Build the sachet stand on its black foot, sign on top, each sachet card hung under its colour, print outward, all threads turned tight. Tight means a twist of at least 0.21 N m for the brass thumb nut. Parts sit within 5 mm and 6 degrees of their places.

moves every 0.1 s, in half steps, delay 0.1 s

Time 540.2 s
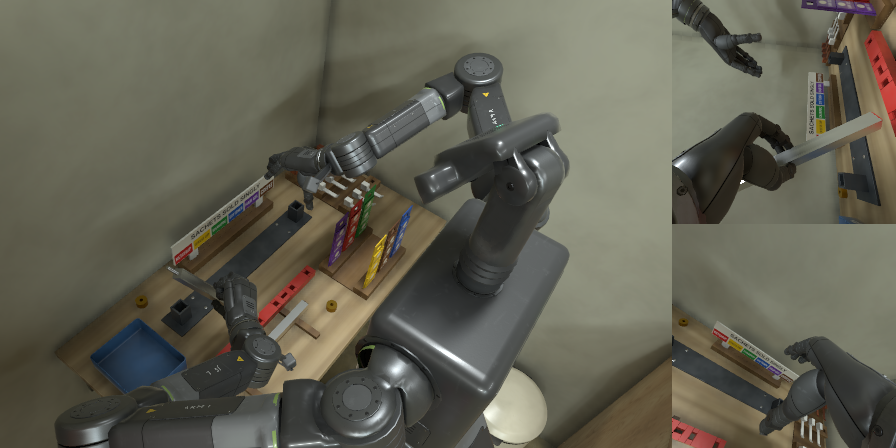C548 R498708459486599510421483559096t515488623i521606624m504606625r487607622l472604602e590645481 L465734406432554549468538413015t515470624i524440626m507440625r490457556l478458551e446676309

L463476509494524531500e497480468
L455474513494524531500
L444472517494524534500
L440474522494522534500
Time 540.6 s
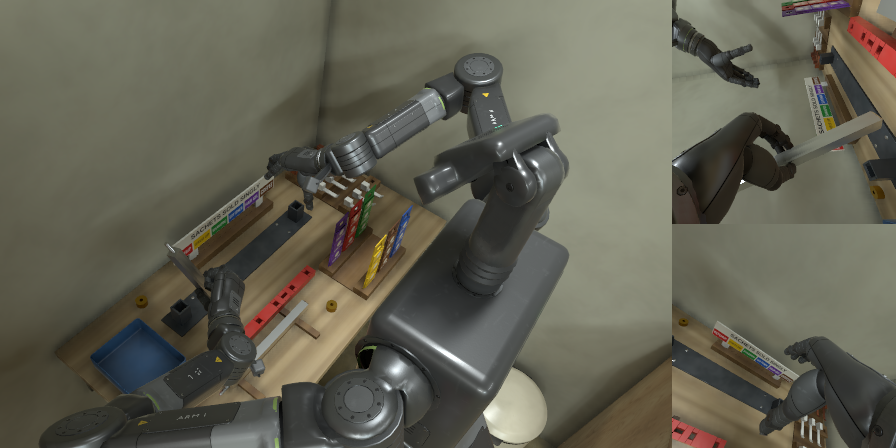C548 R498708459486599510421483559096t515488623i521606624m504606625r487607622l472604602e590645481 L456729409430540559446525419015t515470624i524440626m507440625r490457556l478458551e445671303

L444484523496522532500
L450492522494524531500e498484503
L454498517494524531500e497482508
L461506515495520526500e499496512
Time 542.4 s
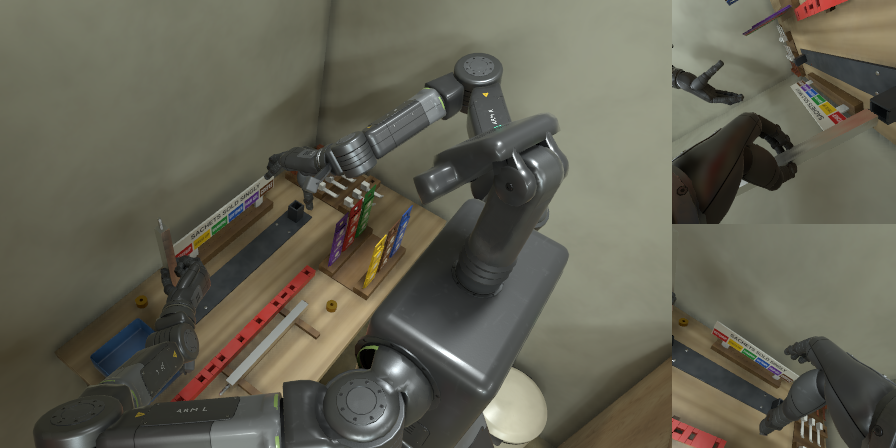C548 R498708459486599510421483559096t515488623i521606624m504606625r487607622l472604602e590645481 L441730417435522573425500434015t516470624i524440626m506440625r490457556l478458551e444668306

L501498498
L503502500499498502500
L504506501500496503500
L507508501500494503500
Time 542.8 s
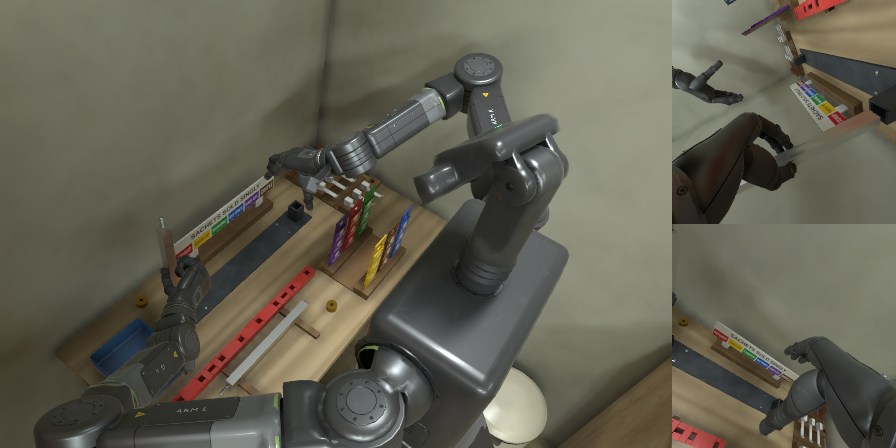C548 R498708459486599510421483559096t515488623i521606624m504606625r487607622l472604602e590645481 L441731417434521572426499433015t515470624i524440626m506440625r490457556l478458551e444669306

L507508501
L504508501
L503508500
L501510498
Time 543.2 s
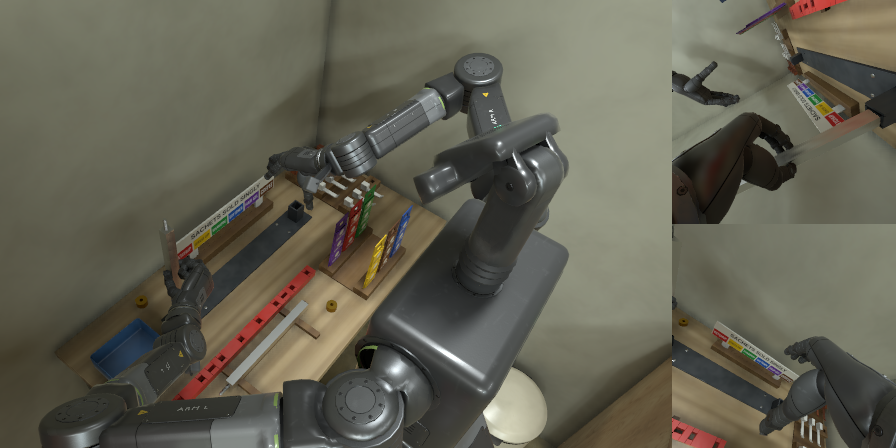C548 R498708459486599510421483559096t515488623i521606624m504606625r487607622l472604602e590645481 L442733417433521571427499431015t515470624i524440626m506440625r490457556l478458551e444671307

L501510498
L501510498
L501508498
L501508498
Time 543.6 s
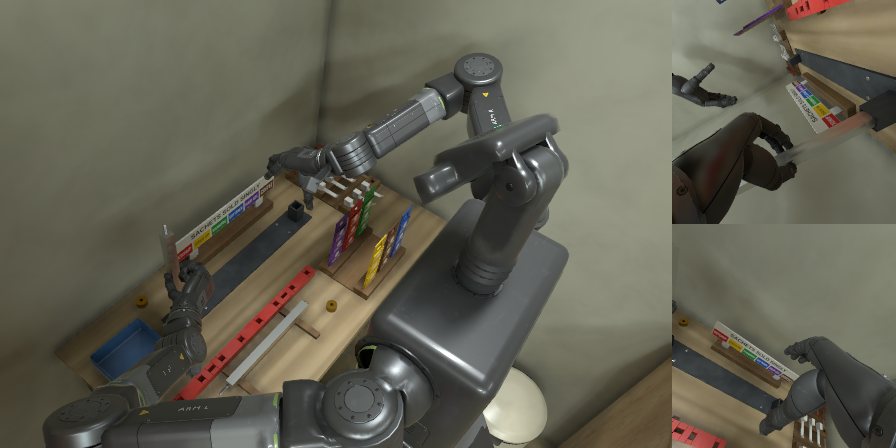C548 R498708459486599510421483559096t515488623i521606624m504606625r487607622l472604602e590645481 L442735417433521571427499431015t516470624i524440626m506440625r490457556l478458551e445673308

L501508498
L501510498
L501510498
L501510498
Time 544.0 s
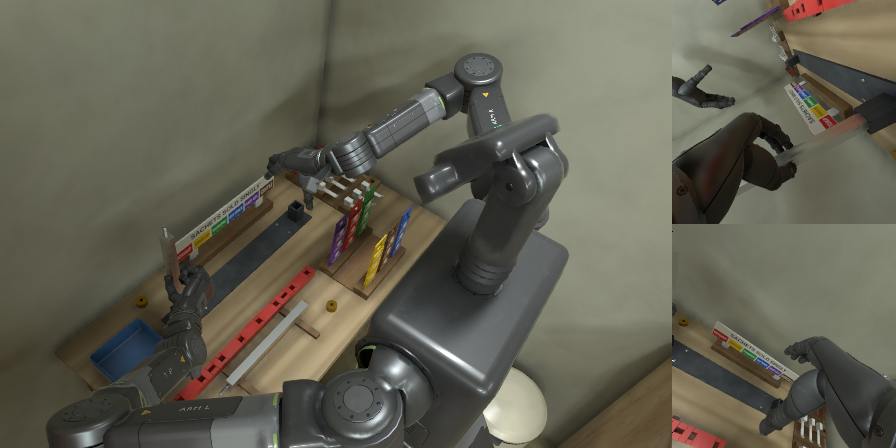C548 R498708459486599510421483559096t515488623i521606624m504606625r487607622l472604602e590645481 L442738417433521571427499431015t516470624i524440626m506440625r490457556l478458551e445674309

L501508498
L501508498
L501508498e500500510
L501510498
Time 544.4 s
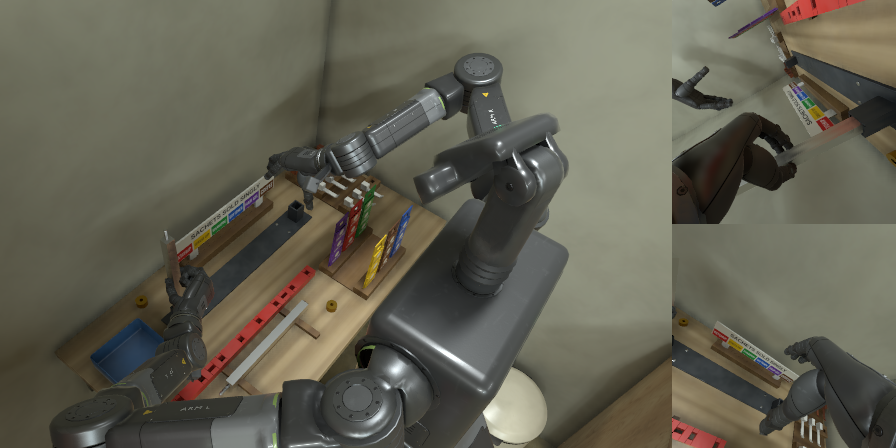C548 R498708459486599510421483559096t515488623i521606624m504606625r487607622l472604602e590645481 L442740417433521571427499431015t516470624i524440626m506440625r490457556l478458551e445675310

L500508497
L501510496
L501510498
L501510498
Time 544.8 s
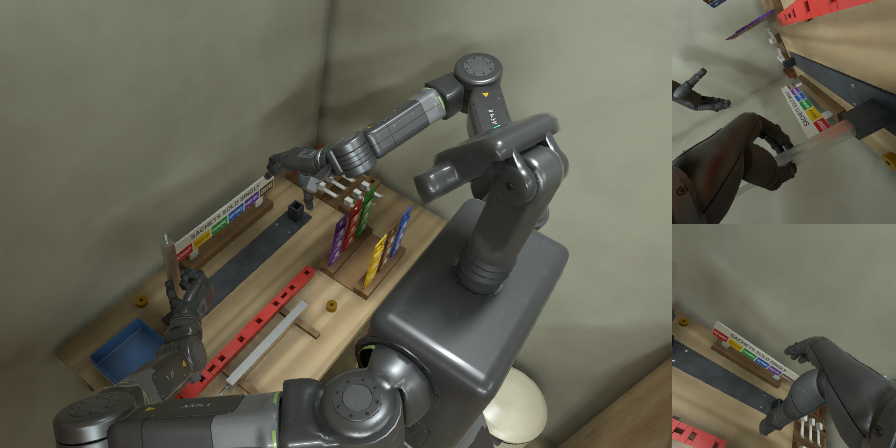C548 R498708459486599510421483559096t515488623i521606624m504606625r487607622l472604602e590645481 L442743417433521571427499431015t516470624i524440626m506440625r490457556l478458551e446676311

L501508498
L501508498
L501508498
L501504498
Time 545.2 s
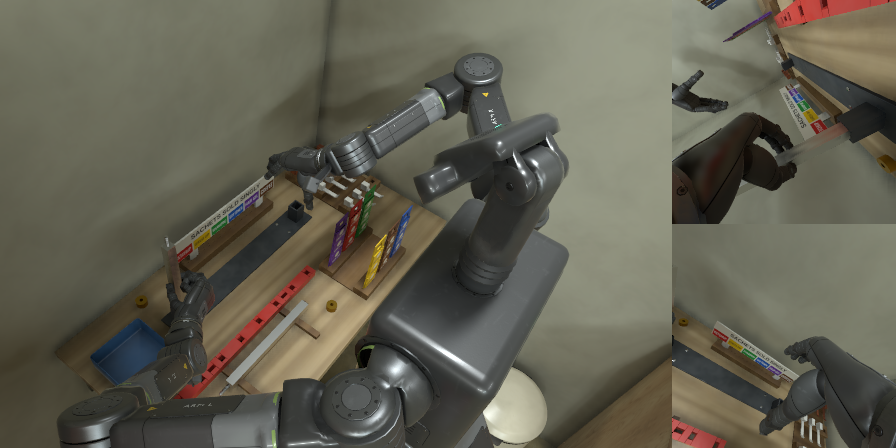C548 R498708459486599510421483559096t515488623i521606624m504606625r487607622l472604602e590645481 L442745417433521571427499431015t516470624i524440626m506440625r490457556l478458551e446678311

hold
L501500498500498500500
Lt501481494m500507497
L501500498500500500500
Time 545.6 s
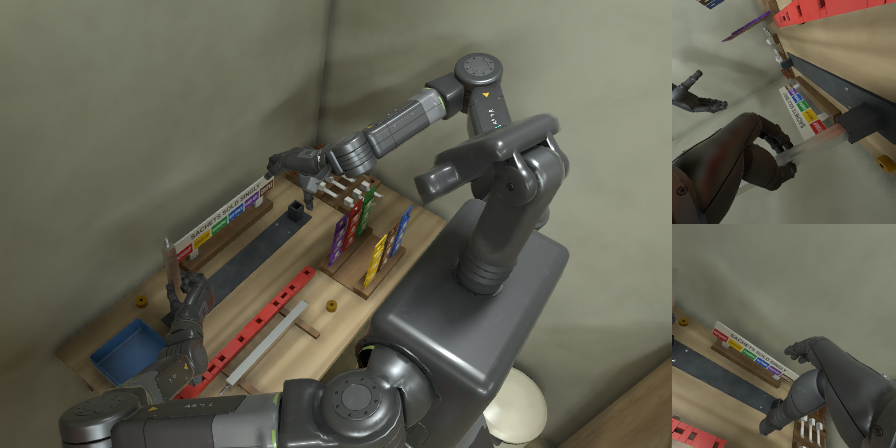C548 R498708459486599510421483559096t515488623i521606624m504606625r487607622l472604602e590645481 L442745417432521571428499431015t515470624i524440626m506440625r490457556l478458551e446678311

hold
Ri501500500r500492501l500499501
Ri502500500m501500500r500462496l502480507
Rm502500500r502437471l505448498
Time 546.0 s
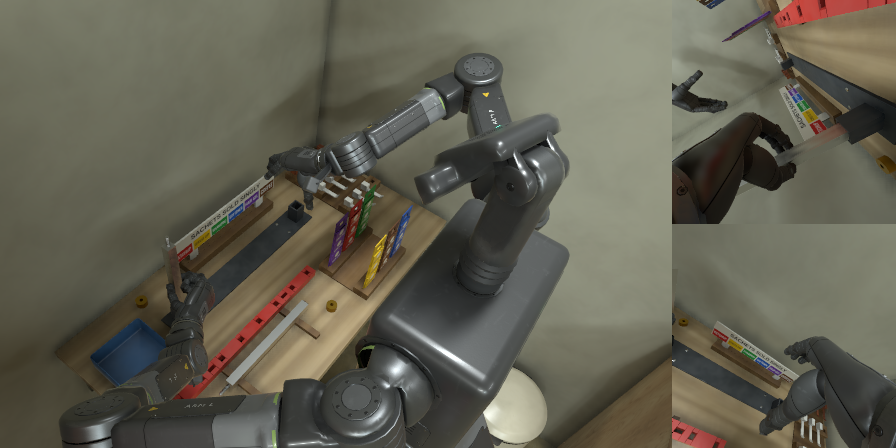C548 R498708459486599510421483559096t515488623i522605624m504606625r487594623l472600605e590645481 L442745417432521571428499431015t515470624i524440626m507440625r490457556l478458551e446678311

Ri502500500m502500500r502446450l507437471
Rr502472451l505457452
Rr501495472l502486460
Rl500500482
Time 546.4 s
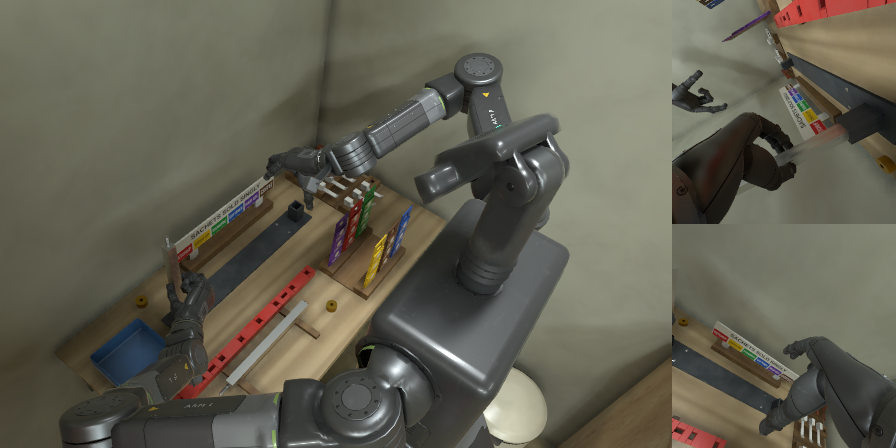C548 R498708459486599510421483559096t515488623i524605624m506606625r490540570l478538565e590645481 L442745417432521571428499431015t515470624i524440626m507440625r490457556l478458551e446678311

Rr500501497
Rt500505501i500491501m500494500r500500498l501500498 Lt500490497i499505498m500503498
Rt500511501i500486501m500489500 Lt499500500i500501500m500501500
Rt500511501i500486500m500488500 Lt500501500i500499500m500499500
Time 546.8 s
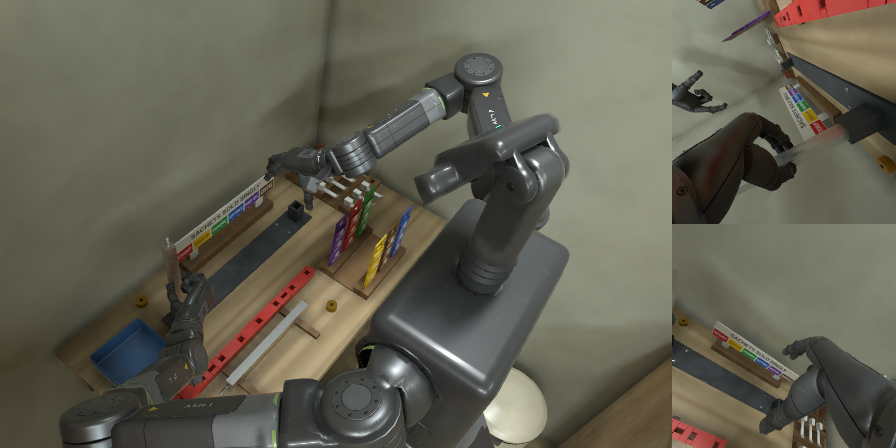C548 R498708459486599510421483559091t515493624i524597626m506601625r490540566l479539560e590645481 L442745417432521571428499431016t515471624i524439626m507439625r490457556l478458551e446678311

Rt500513500i500489500m500488500 Lt500501500i500498500m500498500
Rt500512500i500488500m500488500 Lt501501500i500498500m500497500
Rt500513500i500487500m500488500 Lt501502500i500497500m500497500
Rt500513500i500488500m500488500 Lt500508500i500491500m500491500r500502503l500501503
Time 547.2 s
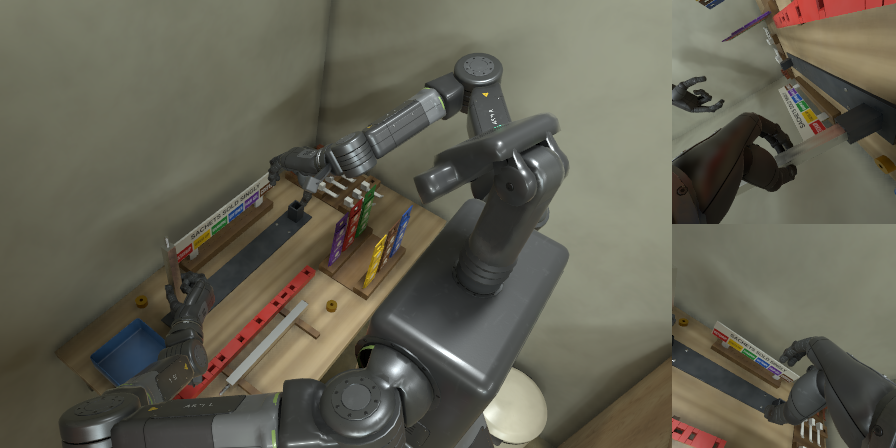C548 R498708459486599510421483559060t515508624i524581625m506586625r490540566l479539560e590645481 L442745417432521571428499431021t515473624i524437626m507436625r490457556l478458551e446678311

Rt500512500i500488500m500488500 Lt500507500r500501503
Rt500510500i500495500m500488500 Lt500504500r500502507l501502506
Rt500509500i500495500m500495500 Lr500500504
Rt500502500m500495500 Lt500499500r500501502l500500503
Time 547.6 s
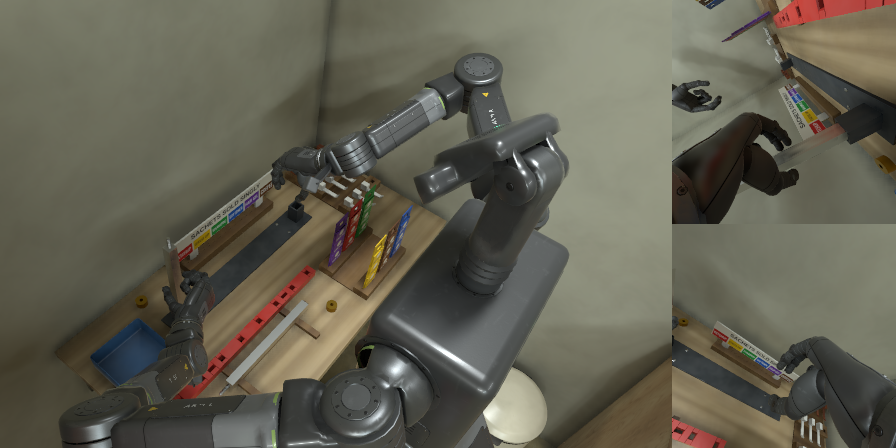C548 R498708459486599510421483559035t515521624i524571625m506572625r490540566l479539560e590645481 L442745417432521571428499431035t515479624i524428626m507429625r490459562l478461556e446678311

Rt500503500 Lr500500502l500500502
Ri500498500
Rt501510498i499495499m500495498r500500498l500501498 Lr500500502l501501502
Rt500502500i500499500m500499500r501500500l500501500 L510490490r500500502
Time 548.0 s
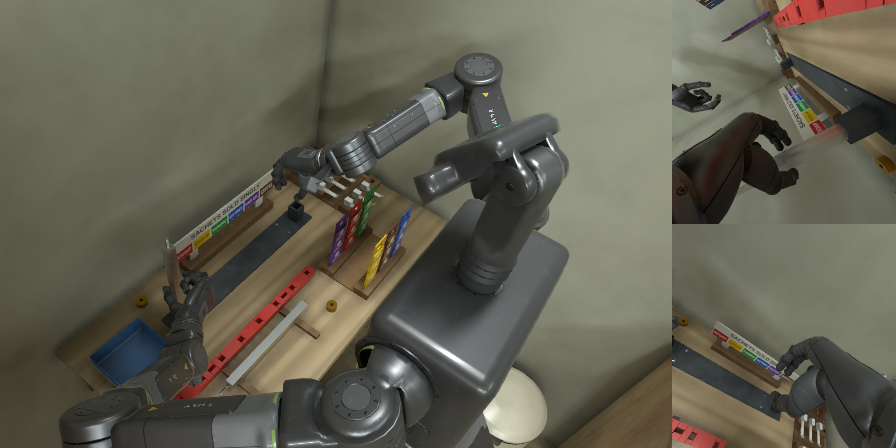C548 R498708459486599510421483559028t515525624i524568625m506569625r490540566l479539559e590645481 L442745417432521571428499431035t515478624i524428626m507429625r490459564l478461559e446678311

Ri500501500r500500501 L523478477
Rr500500501l500500501 L534468463
L536464454r500501501
Rt500499500 L529468459502494491500e506498446
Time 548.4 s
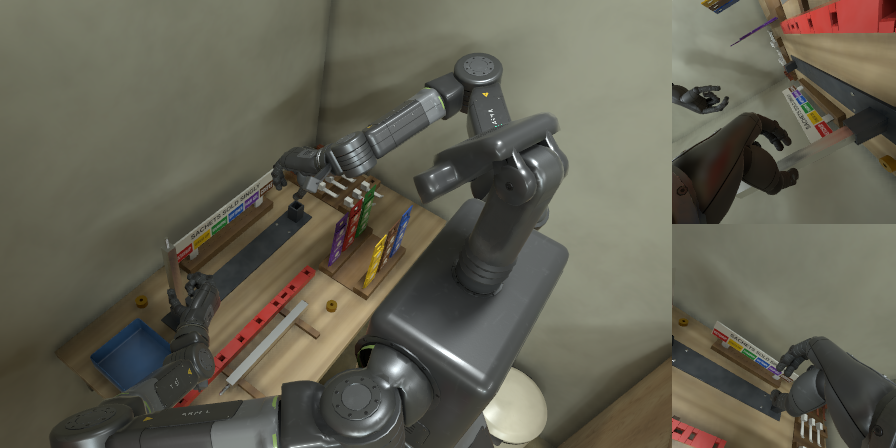C548 R498708459486599510421483559028t515525624i524568625m506568625r490540566l479539560e590645481 L447740411432521571428499431035t515478624i524428626m507429625r490459565l479461559e446676304

L517478475505486481500
L507488488506478472500
L503492492506476469500
L503492492504476468500
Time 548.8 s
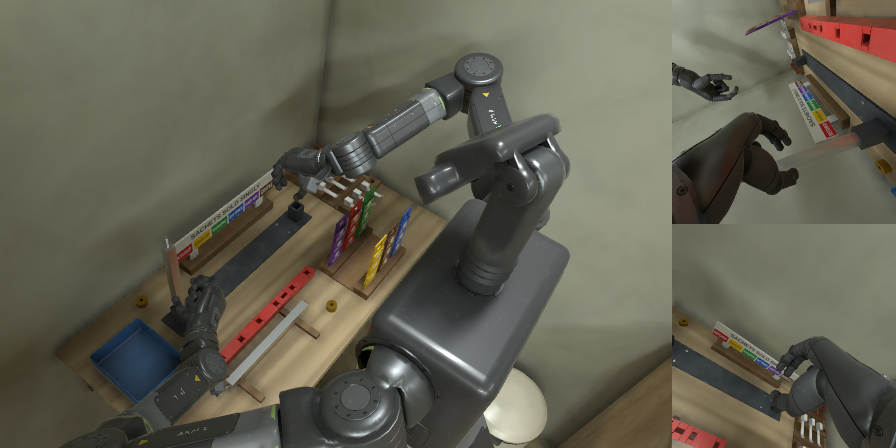C548 R498708459486599510421483559029t515525624i524569625m506568625r490540566l478539560e590645481 L449737407428531562438513422035t515478624i524428626m507429625r490460566l479461559e447677299

L503490492504476468500
L501490493506476469500
L500492490506476469500
L500492490506476469500e498498499
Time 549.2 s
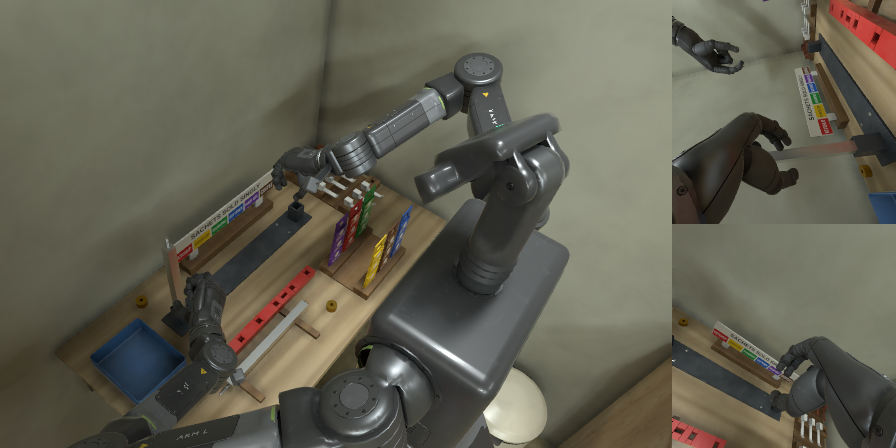C548 R498708459486599510421483559029t515525624i524569625m506568625r490540566l478539560e590645481 L449737405427546551457527414035t515478624i524428626m507429625r490460566l479461559e447679297

L500492490504476468500
L499490492504476468500
L497490490504474468500
L497490490506474469500
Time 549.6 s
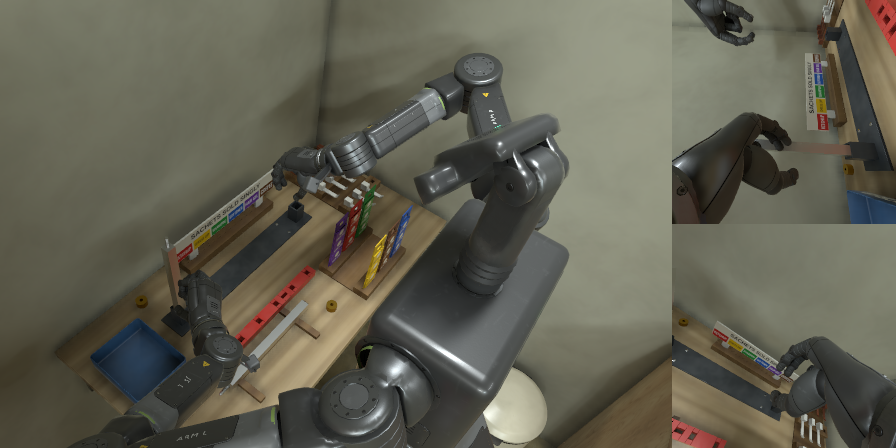C548 R498708459486599510421483559029t515525624i524569625m506568625r490540566l478539560e590645481 L449736403431561540480537409035t515478624i524428626m507429625r490460566l479461559e447678297

L499492489506476469500
L497492490507476468500
L496492489504476468500
L496492489504476468500e497492500
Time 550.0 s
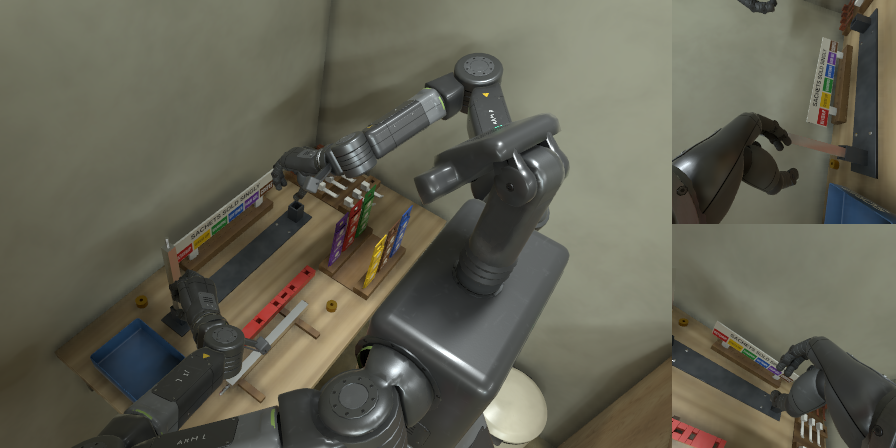C548 R498708459486599510421483559029t515525624i524569625m506568625r490540566l478539560e590645481 L448735401441574532505542409035t515478624i524428626m507429625r490460566l479461559e447678297

L496490489506476469500e497490500
L496492489506476469500
L496492489504476468500
R499510484 L496494489504476468500
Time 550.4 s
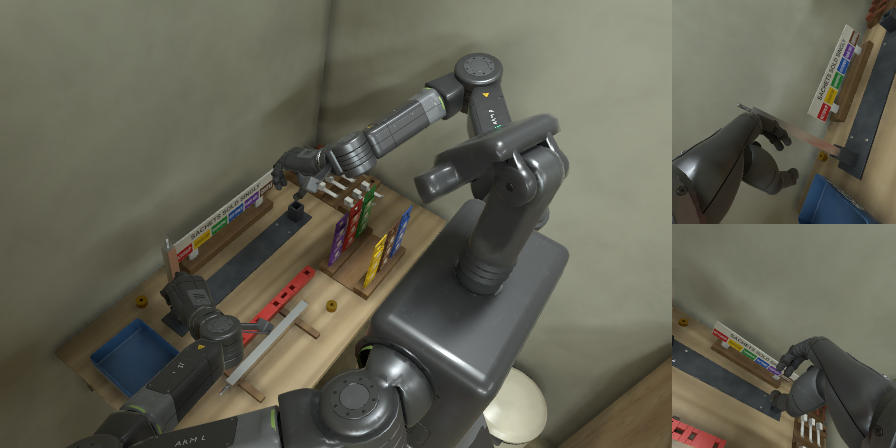C548 R498708459486599510421483559029t515525624i524569625m506568625r490540566l478539560e590645481 L448734398454585525529541414035t515478624i524428626m507428625r490460566l479461559e447677296

R497528462503500500500 L496492489506476469500
R494550439505500496500 L497494488506476469500
R490564421508502496500e399528487 L494494488504476468500
R487574412508502496500e381542474 L494494488504476468500
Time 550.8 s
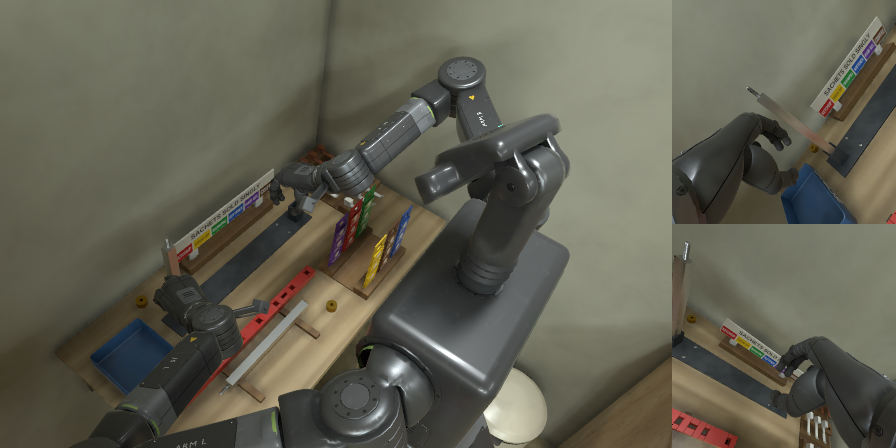C548 R497717449488598513421483559029t515525624i524569625m506568625r490540566l478539560e577650480 L447734396470593521552535422035t515478624i524428626m507428625r490460566l479461559e447676295

R488576407508500496500e381556464 L493492487504476468500
R490576409508500496500e387562456 L495494486506476469500
R491576407507502498500e390568443 L495494486506474469500
R491576407507502498500e399576432 L497494490505476471500
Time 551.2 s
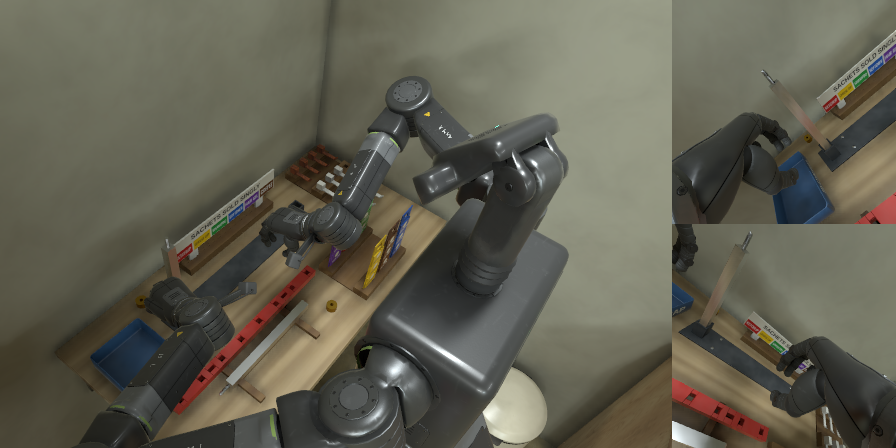C548 R494733430491598518421481558029t515525624i524569625m506568625r490540566l478539560e553662472 L447733394488597521571523433035t515478624i524428626m507428625r490460566l479461559e447675293

R491576410508502496500e409576425 L497494490504480472500
R492576413508500496500e421574419 L498496493502488481500
R490576411508500496500e432576412 L501496496502494491500
R490576411508502496500e444578406
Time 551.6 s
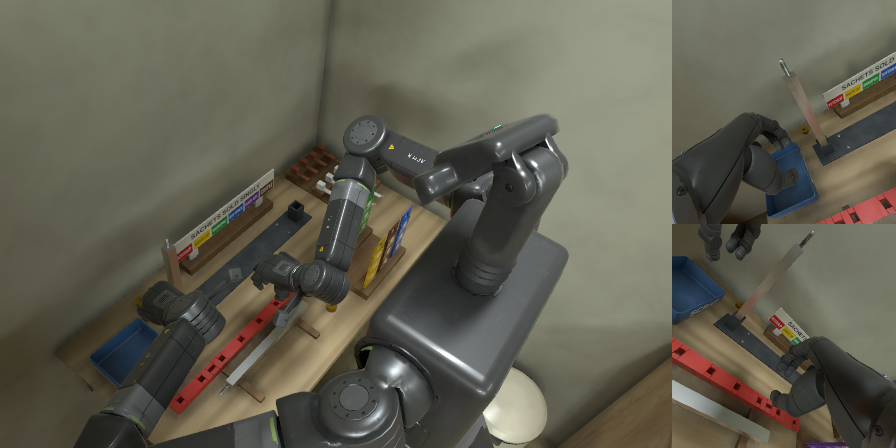C548 R491749412494597524421480558029t515525624i524569625m506568625r490540566l478539560e536677456 L446733392499598522580514441035t515478624i524428626m507428625r490460566l479461559e447673292

R491576410508502496500e453574400
R493574424507500498500e469564413
R496572449e489558436
R500554477e506546466
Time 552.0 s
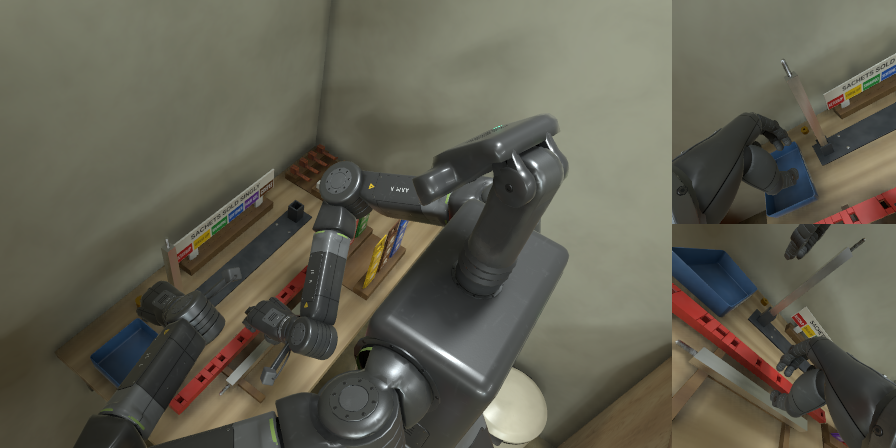C548 R489764397496596529421479558029t515525624i524569625m506568625r490540566l478539560e529691439 L446733392499597522580514441035t515478624i524428626m507428625r490460566l479461559e447673292

R503526492e508526486
hold
L502498501
hold
